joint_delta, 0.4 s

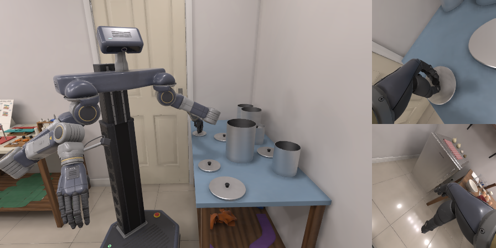R joints 96 59 -82 132 43 -89 43, 373 -341 944, 0 0 -100, 94 -34 0, 96, tips 15 -12 123, 21 106 124, 4 106 125, -13 107 122, -28 104 102. L joints 63 61 99 88 -31 -57 -56, -83 657 788, 0 0 -100, 34 -94 0, 16, tips 15 -31 125, 24 -61 126, 6 -63 126, -10 -41 66, -21 -39 60. Torso joints 551. Base. Camera 946 -443 1378, -69 64 -33, 69 73 -3

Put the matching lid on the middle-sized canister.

Rt500500500 L497524484526475475505484t502481494i498510497m499510496r500500498l500500498 B500500500
